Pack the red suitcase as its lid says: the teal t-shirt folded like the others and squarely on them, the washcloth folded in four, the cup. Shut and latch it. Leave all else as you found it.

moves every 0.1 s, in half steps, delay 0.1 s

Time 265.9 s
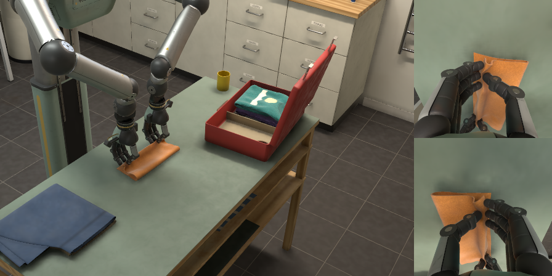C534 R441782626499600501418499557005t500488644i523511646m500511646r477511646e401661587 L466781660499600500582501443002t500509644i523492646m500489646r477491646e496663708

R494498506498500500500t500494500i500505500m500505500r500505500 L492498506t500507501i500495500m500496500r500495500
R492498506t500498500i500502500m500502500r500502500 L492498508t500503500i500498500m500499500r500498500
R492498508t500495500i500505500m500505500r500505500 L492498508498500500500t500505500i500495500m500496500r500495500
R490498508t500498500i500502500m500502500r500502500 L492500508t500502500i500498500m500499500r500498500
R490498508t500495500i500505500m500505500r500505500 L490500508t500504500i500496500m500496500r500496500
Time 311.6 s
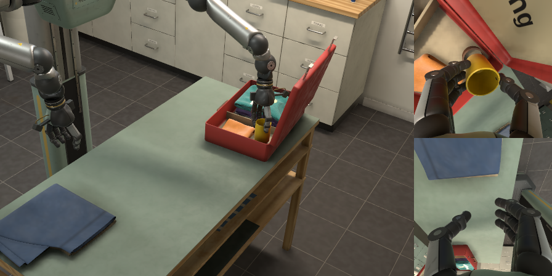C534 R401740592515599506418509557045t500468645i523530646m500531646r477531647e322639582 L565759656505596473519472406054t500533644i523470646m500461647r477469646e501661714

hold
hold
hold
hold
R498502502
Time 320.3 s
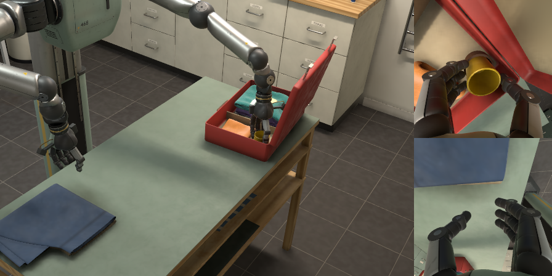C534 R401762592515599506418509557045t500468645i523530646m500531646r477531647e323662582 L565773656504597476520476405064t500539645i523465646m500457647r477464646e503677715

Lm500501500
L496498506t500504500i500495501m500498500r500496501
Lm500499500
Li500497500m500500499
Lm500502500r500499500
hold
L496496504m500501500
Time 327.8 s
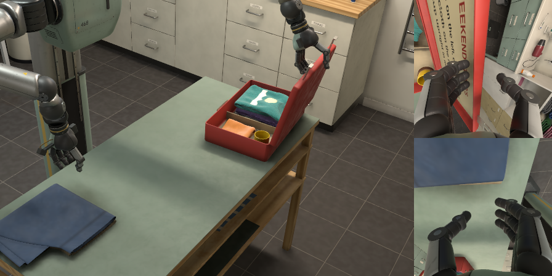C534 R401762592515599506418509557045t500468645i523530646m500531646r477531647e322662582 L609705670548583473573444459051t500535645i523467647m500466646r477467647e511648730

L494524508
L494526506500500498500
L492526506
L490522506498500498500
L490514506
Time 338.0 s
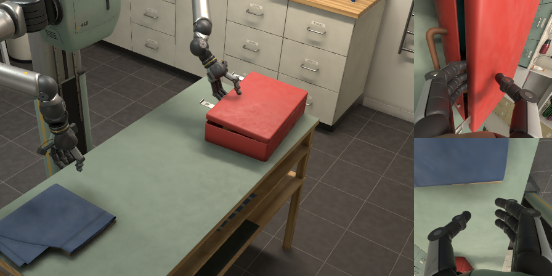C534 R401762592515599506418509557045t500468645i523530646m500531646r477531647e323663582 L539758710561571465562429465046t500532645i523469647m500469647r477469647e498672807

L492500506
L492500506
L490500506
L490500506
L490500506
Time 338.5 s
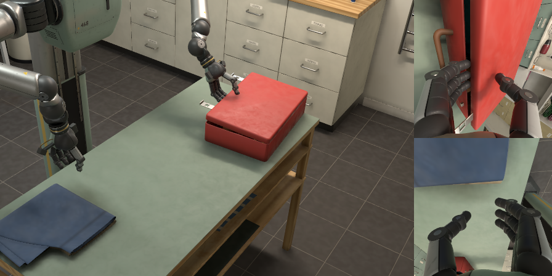C534 R401762592515599506418509557045t500468645i523530646m500531646r477531647e323663582 L537759712561571465562429465046t500532645i523469647m500469647r477469647e497672808

L490500506
L490500506
L492500504
hold
L498498502
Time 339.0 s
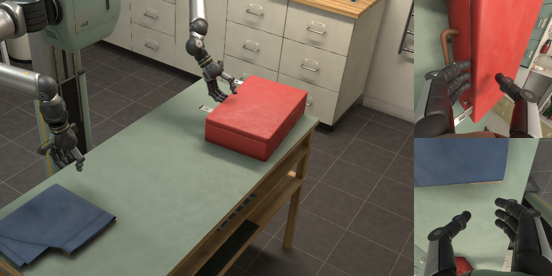C534 R401762592515599506418509557045t500468645i523530646m500531646r477531647e323663582 L534759713561571465562429465046t500532645i523469647m500469646r477469647e496672810

L498498502
hold
L498498502t500502500i500499500m500499500r500498500
L496492504
L492486504i500498500
L488482502t500503500i500497500m500497500r500497500
L486482500t500502500i500498500m500498500r500498500
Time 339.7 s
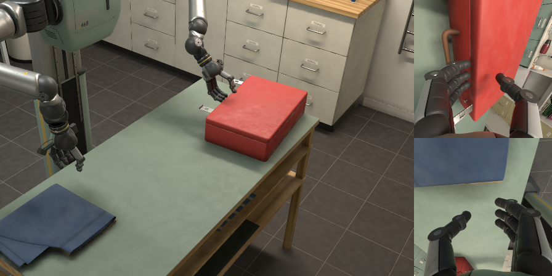C534 R401762592515599506418509557045t500468645i523530646m500531646r477531647e323663582 L533757713561571465562429465048t500534645i523468647m500468646r477468647e496671811

L486480496502500502500t500505500i500496500m500496500r500496500
L486478494t500502500i500498500m500498500r500498500
L488478490t500505500i500495500m500496500r500496500
L486480486500500502500t500502500i500498500m500498500r500498500
L484478478502500504500t500505500i500495500m500495500r500495500
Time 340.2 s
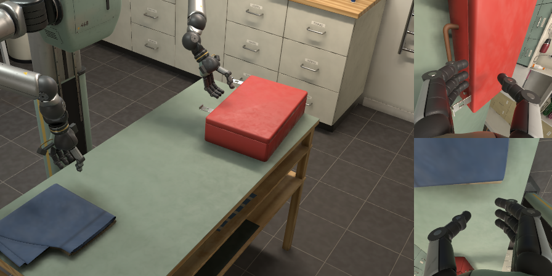C534 R401762592515599506418509557045t500468645i523530646m500531646r477531647e323663582 L530752711561572466562430465057t500538645i523463647m500464646r477464647e497670809

L484478472t500502500i500499500m500498500r500498500
L482478464502500504500t500504500i500496500m500496500r500496500e538494440
L478480458504500504500t500502500i500499500m500499500r500499500e546492424
L478482458504498504500t500505500i500495500m500496500r500496500e544496418
L480488460t500502500i500499500m500499500r500499500e538500422
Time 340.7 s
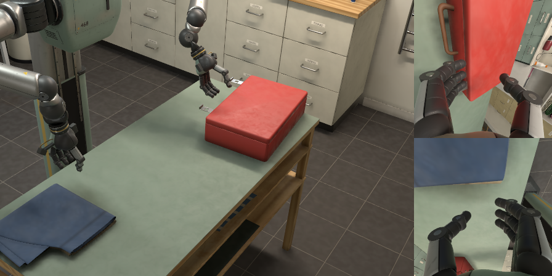C534 R401762592515599506418509557045t500468645i523530646m500531646r477531647e323663582 L525747703558574467564433463064t500541645i523460647m500460646r477460647e505669798

L484494466502500502500t500504500i500496500m500495500r500496500
L484496472502500502500t500501500i500499500m500498500r500498500
L486498476t500504500i500495500m500495500r500495500
L488500478502500502500t500501500i500499500m500499500r500499500
L490502480t500505500i500496500m500496500r500496500
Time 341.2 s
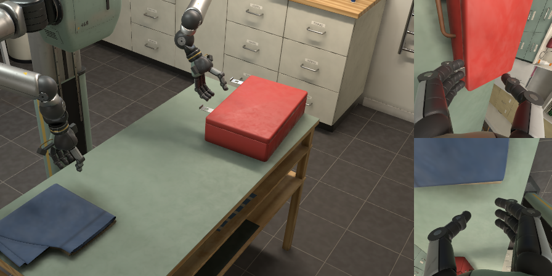C534 R401762592515599506418509557045t500468645i523530646m500531646r477531647e323662582 L521746693557576468566435463072t500545645i523456647m500455646r477456647e512669779

L490502480t500502500i500499500m500499500r500499500
L492504484t500505500i500496500m500496500r500496500
L494504488t500507500i500493500m500493500r500493500
L496502496t500510500i500490500m500490500r500490500
Lt500510500i500490500m500491500r500490500
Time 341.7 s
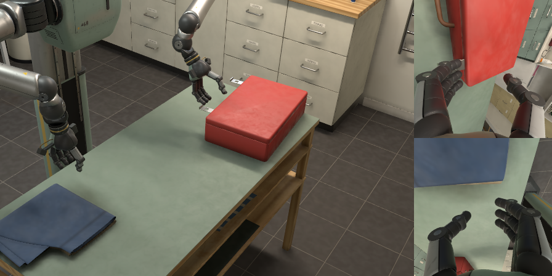C534 R401762592515599506418509557045t500468645i523530646m500531646r477531647e323662582 L519747688556576468566435462081t500550645i523452647m500451647r477452647e513670773

Lm500494500
Lr500497500
L498498502
hold
L498500502
L500506502
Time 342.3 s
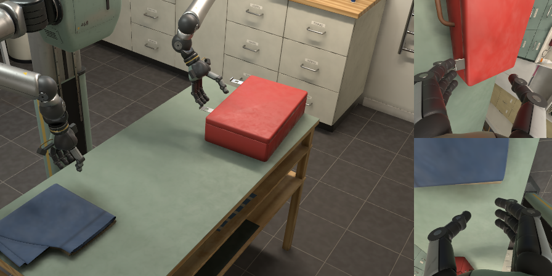C534 R401762592515599506418509557045t500468645i523530646m500531646r477531647e323662582 L519747688556576468566436462099t500559645i523442647m500442647r477442647e513670772

L500510504
L498514506
L498516506
L498516506
L496516504
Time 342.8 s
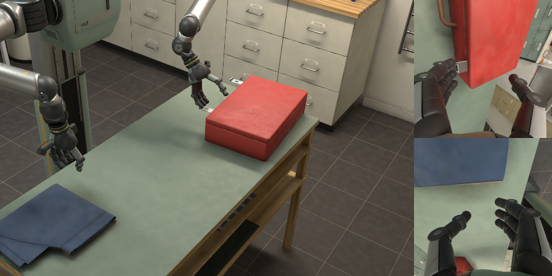C534 R401762592515599506418509557045t500468645i523530646m500531646r477531647e323662582 L519750688556576469566436462100t500560645i523442647m500442647r477442647e513672773

L494518504
L496520502
L500520502
L502520502
L502520500
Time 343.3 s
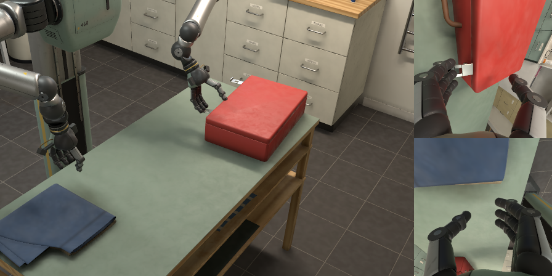C534 R401762592515599506418509557045t500468645i523530646m500531646r477531647e323662582 L519756689556576469567436462099t500560645i523442647m500442647r477442647e512675775

L504520498m500499500
L508518496
L510516496
L510514494
L510512494
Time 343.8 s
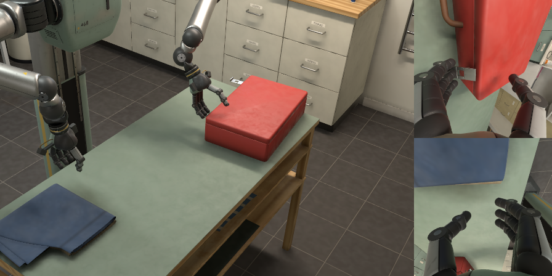C534 R401762592515599506418509557045t500468645i523530646m500531646r477531647e323662582 L521761688556577469567436462100t500559645i523442647m500442647r477442647e512677776

L512512494
L512510494
L512506494
L512504496
L510502496e502494492
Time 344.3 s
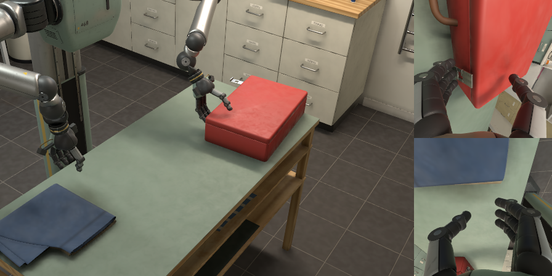C534 R401762592515599506418509557045t500468645i523530646m500531646r477531647e323662582 L524764686556577469566436462101t500560645i523442647m500441647r477442647e512678775

L508502496
L506500498
L504498500
L502498500m500501500
L500498500
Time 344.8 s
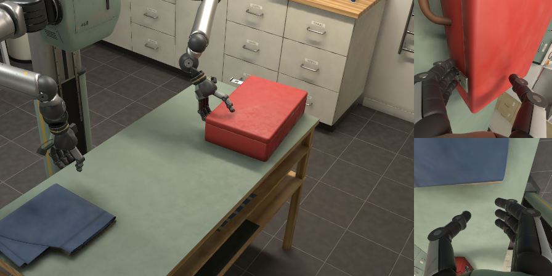C534 R401762592515599506418509557045t500468645i523530646m500531646r477531647e323662582 L526765684556577469567436462102t500560645i523442647m500440646r477442647e512677774

Lm500503500
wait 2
L498498502m500503501
L496496504m500504501
L492494506
L490492508
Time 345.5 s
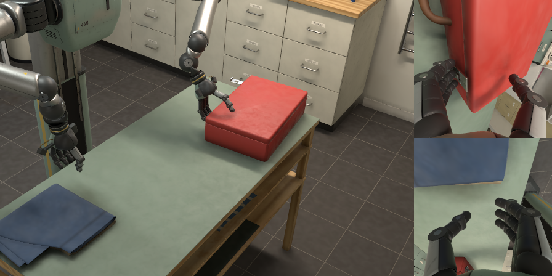C534 R401762592515599506418509557045t500468645i523530646m500531646r477531647e323662582 L526765685556577469567436462100t500560645i523442647m500442647r477442647e512677774

L488490510
L488484514m500501500
L486478520m500499500
L486472524m500498500
L492470526
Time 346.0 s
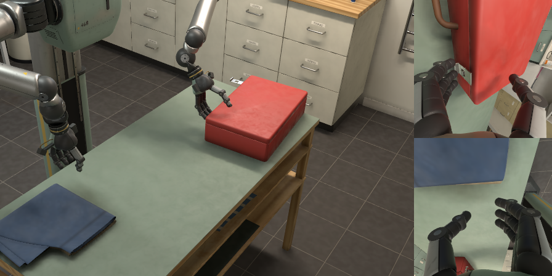C534 R401762592515599506418509557045t500468645i523530646m500531646r477531647e323662582 L522760689556576468566435462099t500560645i523442647m500443647r477442647e511676778

L502472532
L512472540500500502500
L520468552
L524468562
L530470568
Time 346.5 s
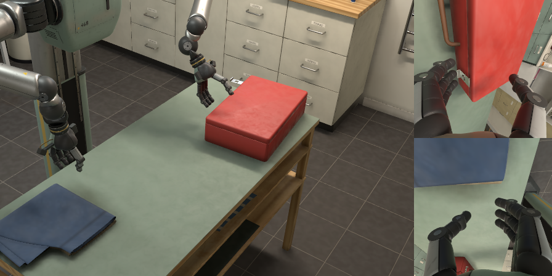C534 R401762592515599506418509557045t500468645i523530646m500531646r477531647e323662582 L525753699556577469567436462100t500560645i523442647m500442647r477442647e509671789

L536472572
L536476572
L536484572
L538490570
L540492570
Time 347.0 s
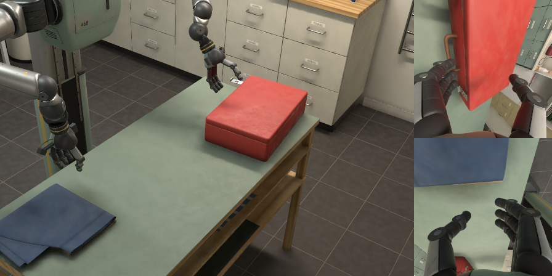C534 R401762592515599506418509557045t500468645i523530646m500531646r477531647e323662582 L535747718556577469567436462100t500560645i523442647m500442647r477442647e495666812

L540492572
L540494570
L538494566
L532496558
L526498548
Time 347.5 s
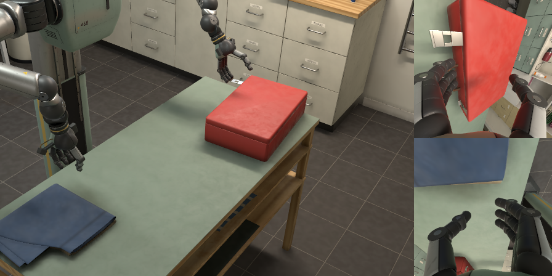C534 R401762592515599506418509557045t500468645i523530646m500531646r477531647e323662581 L546745736556577469567436462100t500560645i523442647m500442647r477442647e482662825

L522500540
L518500532
L514502524
L510506520
L506508516
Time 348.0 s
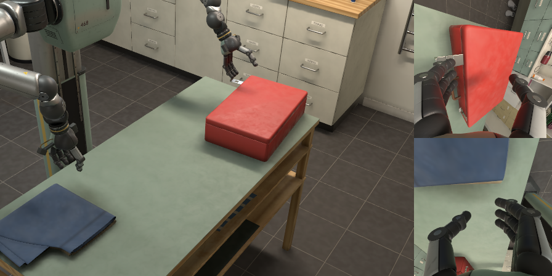C534 R401762592515599506418509557045t500468645i523530646m500531646r477531647e323662581 L551746745556577468567436462100t500560645i523442647m500442647r477442647e477661829

L504506512
hold
hold
hold
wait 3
L498500498
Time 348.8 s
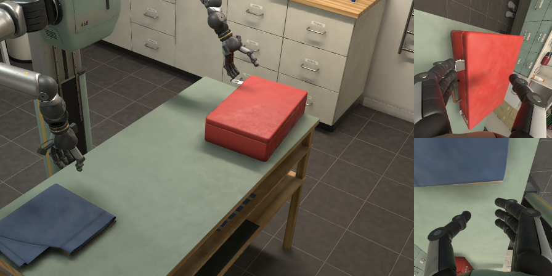C534 R401762592515599506418509557045t500468645i523530646m500531646r477531647e323662581 L552747747556577469567436462100t500560645i523442647m500442647r477442647e476660829

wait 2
L498498502
hold
L496502502
L496506502
L494510504
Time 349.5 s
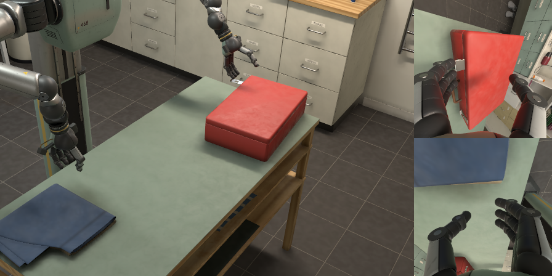C534 R401762592515599506418509557045t500468645i523530646m500531646r477531647e323662581 L552748747556577469567436462100t500560645i523442647m500442647r477442647e476661829

L494512504
L494516504
L494518502
L494518502
L496518502
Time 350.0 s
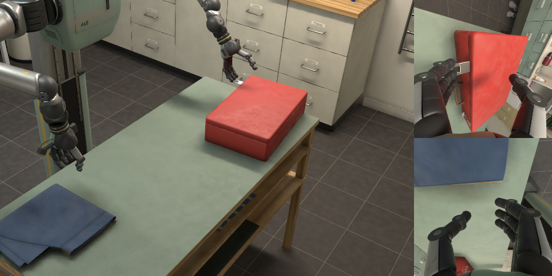C534 R401762592515599506418509557045t500468645i523530646m500531646r477531647e323662581 L551752748556577469567436462100t500560645i523442647m500442647r477442647e477661829

L498520502
L500520500
L502520498
L504520496m500500499
L506518496
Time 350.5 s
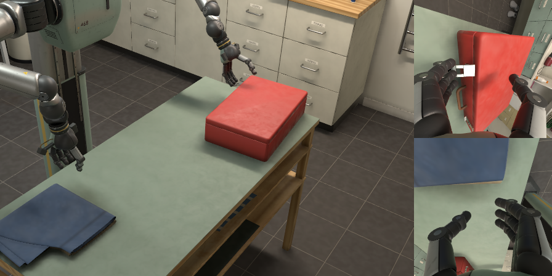C534 R401762592515599506418509557045t500468645i523530646m500531646r477531647e323662581 L552758748556577469567436462100t500560645i523442647m500442647r477442647e480662827

L506518496
L508516494m500499500
L510514494
L512512494
L512508494
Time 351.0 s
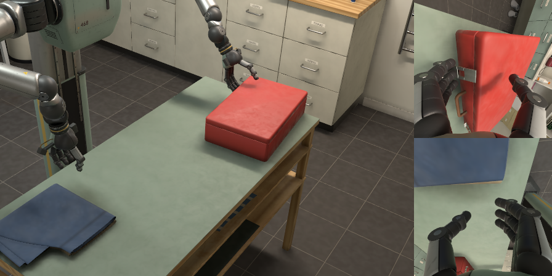C534 R401762592515599506418509557045t500468645i523530646m500531646r477531647e323662581 L554763746556577469567436462100t500560645i523442647m500442646r477442647e483664824

L512506492
L512506492
L510504494
L508502496m500501501
L506500496
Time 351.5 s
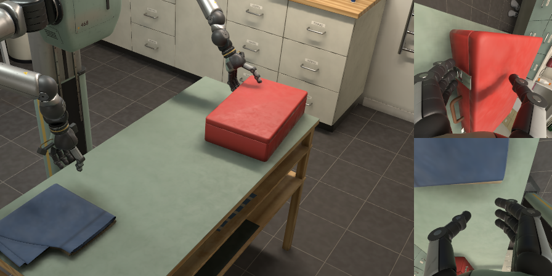C534 R401762592515599506418509557045t500468645i523530646m500531646r477531647e323662581 L558765744555577468567436462101t500560645i523442647m500441646r477442647e486666821

L504498498
L502498500
Lm500501500
hold
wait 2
R498494500t500499500i500501500m500501500r500501500 L496498502m500502500
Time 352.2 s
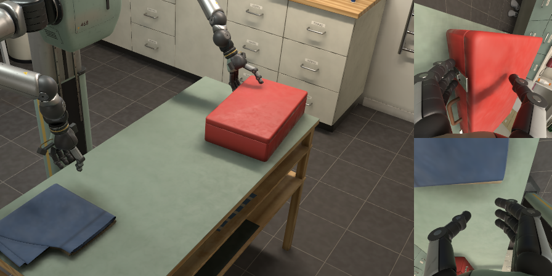C534 R401762592515599506418509557045t500468645i523530646m500531646r477531647e323662581 L559765743555577469567436462101t500560645i523442647m500441647r477442647e487666821

R498488500t500498500i500502500m500502500r500502500 L494496504
R500484502 L492494504
R500482502t500498500i500502500 L490490506
R498478502t500497500i500503500m500502500r500502500 L486486508m500499500
R498476502t500498500i500502500 L484482508
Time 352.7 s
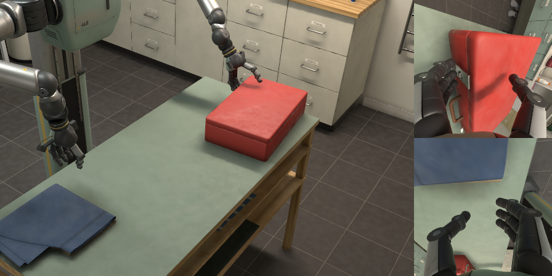C534 R401758592515599506418509557049t500466645i523533646m500533646r477532647e322662582 L557763745556577469567436462100t500560645i523442647m500442647r477442647e485665823

R500476502t500496500i500503500m500503500r500503500 L482476510502500504500
R500474502t500498500i500502500m500502500r500502500 L480468512504500506500
R500472502t500496500i500504500m500504500r500504500 L478464512504500506500
R500472502t500498500i500502500m500502500r500502500 L474464514504500508500
R498472502t500496500i500504500m500504500r500504500 L472460514504500508500
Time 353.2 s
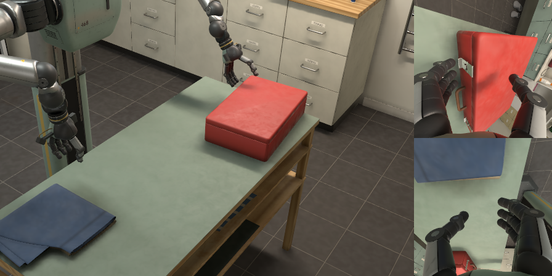C534 R401751593515599506418509557056t500462645i523536646m500536646r477536647e320661583 L551756748552580471570441460100t500560645i523442647m500442647r477442647e480662827

R498470502t500498500i500501500m500502500r500502500 L472458516506500510500
R500468502t500495500i500504500m500505500r500505500 L470458516506500512500
R500470502t500498500i500501500m500502500r500502500 L468458514506500512500
R500472502t500495500i500505500m500504500r500504500 L468456516508500512500
R500472502t500498500i500502500m500501500r500501500 L468454516508500512500
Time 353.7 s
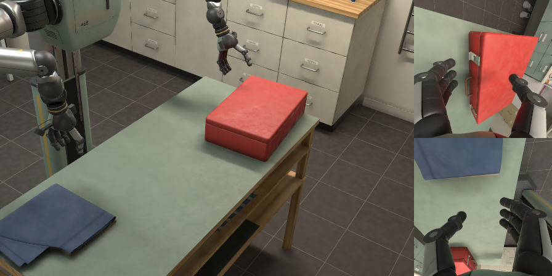C534 R401744593515599506418509557063t500459645i523539646m500540646r477540647e320660583 L544746752544586475575449458100t500560645i523442647m500442647r477442647e475659830

R500472502t500495500i500505500m500504500r500504500 L466454518508500514500
R500474502t500499500i500501500m500501500r500501500 L466454516508500514500
R500474502t500496500i500504500m500504500r500505500 L466456514508500516500
R500476502t500499500i500501500m500501500r500502500 L468458514508500516500
R498478502t500496500i500504500m500505500r500504500 L470460514508500514500
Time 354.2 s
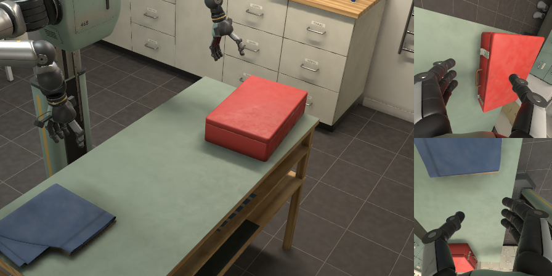C534 R402737593515599506418509557071t500455645i523544646m500543646r477544647e320659583 L535734756533593481581462455100t500560645i523442647m500442647r477442647e473658831

R500482500t500499500i500501500m500501500r500501500 L472462514508500512500
R498484502t500496500i500504500m500504500r500503500 L474466512508500512500
R498486502 L476472510506500512500
L486482504
hold
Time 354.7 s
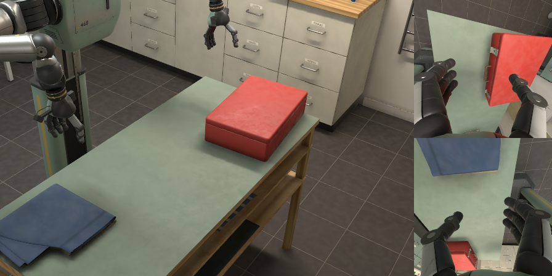C534 R402732594515599506418509557078t500452645i523547646m500547646r477547647e320659583 L528725759523596487584474453100t500560645i523442647m500442647r477442647e475657830

Rr500501500
hold
hold
hold
hold
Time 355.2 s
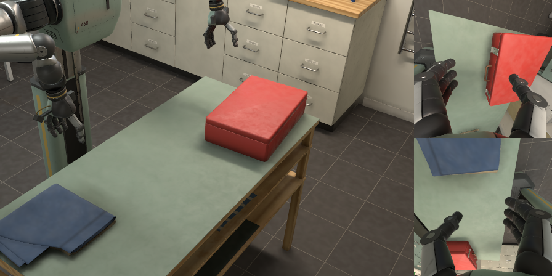C534 R402732594515599506418509557079t500451645i523548646m500548646r477548647e320659583 L528725759522597487584474453100t500560645i523442647m500442647r477442647e475657830

hold
hold
hold
